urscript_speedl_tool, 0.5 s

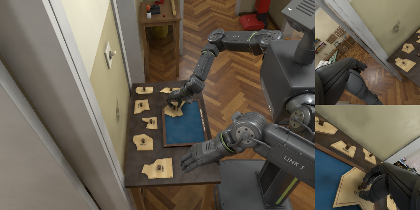R 30 970 898, -5 100 4, -95 -6 31, 22, tips 12 20 105, 20 56 106, 5 54 105, -8 33 54, -18 33 48. L 87 631 354, 0 100 0, 100 0 -5, 81, tips 13 10 103, 18 -89 104, 3 -90 105, -11 -90 102, -24 -88 86. Base. Camera 1806, -5 73 68, 100 6 0

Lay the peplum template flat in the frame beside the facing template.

speedl(in_tool([0.102, 0.039, -0.026, 0.08, 0.04, -0.33]), a=5) # right
rq_move(146) # right
set_thumb([0.000, 0.000, 0.000]) # right
set_index([0.000, 0.004, 0.000]) # right
set_middle([0.000, 0.005, 0.000]) # right
set_ring([0.000, 0.000, 0.002]) # right
set_little([0.000, 0.000, 0.000]) # right
speedl(in_tool([0.001, 0.000, 0.000, 0.00, 0.00, 0.00]), a=5) # left
rq_move(0) # left
set_thumb([0.000, 0.000, 0.000]) # left
set_index([0.000, 0.000, 0.000]) # left
set_middle([0.000, 0.000, 0.000]) # left
set_ring([0.000, 0.000, 0.000]) # left
set_little([0.000, 0.000, 0.000]) # left
set_base([0.000, 0.000, 0.000])
